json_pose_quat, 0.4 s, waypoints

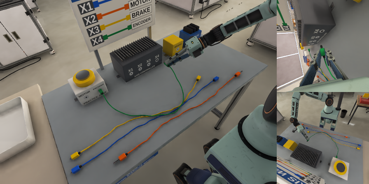R 560 -97 84, 39 77 -50, -4 -53 -85, 17. Base. Camera 59 392 651, 58 -30 -76, -56 -83 -9
{"arm": {"position": [0.560, -0.097, 0.084], "rotation": [0.470, -0.860, 0.114, -0.164], "gripper": 0.017}, "base": [0.000, 0.000, 0.000]}

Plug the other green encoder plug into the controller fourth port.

{"arm": {"position": [0.589, -0.097, 0.069], "rotation": [0.626, -0.758, 0.120, -0.138], "gripper": 0.000}}
